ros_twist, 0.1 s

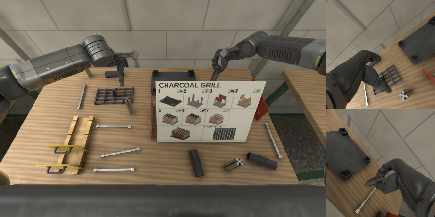R 616 -274 945, -1 -1 -100, 95 32 -2, 19, tips 16 28 124, 24 62 125, 7 61 125, -10 42 56, -22 42 51. L 537 177 985, 0 0 -100, -100 0 0, 96, tips 15 12 123, 21 -106 124, 4 -106 125, -13 -107 122, -28 -104 102. Base. Head 0 58. Camera 63 -1 1456, 53 0 -85, 0 -100 0

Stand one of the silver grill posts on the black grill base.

right_twist: {linear: {x: 0.098, y: 0.089, z: 0.045}, angular: {x: 0.00, y: 0.01, z: -0.29}}
right_gripper: {position: 0.004}
right_thumb: {thumb_x: 0.000, thumb_y: 0.000, thumb_z: 0.000}
right_index: {index_x: 0.000, index_y: 0.000, index_z: 0.000}
right_middle: {middle_x: 0.000, middle_y: 0.000, middle_z: 0.000}
right_ring: {ring_x: 0.000, ring_y: 0.000, ring_z: 0.000}
right_little: {little_x: 0.000, little_y: 0.000, little_z: 0.000}
left_twist: {linear: {x: 0.000, y: 0.000, z: 0.000}, angular: {x: 0.00, y: 0.00, z: 0.00}}
left_gripper: {position: 0.096}
left_thumb: {thumb_x: 0.000, thumb_y: 0.000, thumb_z: 0.000}
left_index: {index_x: 0.000, index_y: 0.000, index_z: 0.000}
left_middle: {middle_x: 0.000, middle_y: 0.000, middle_z: 0.000}
left_ring: {ring_x: 0.000, ring_y: 0.000, ring_z: 0.000}
left_little: {little_x: 0.000, little_y: 0.000, little_z: 0.000}
cmd_vel: {linear: {x: 0.000, y: 0.000}, angular: {z: 0.00}}
head: {pan: 0.00, tilt: 0.00}
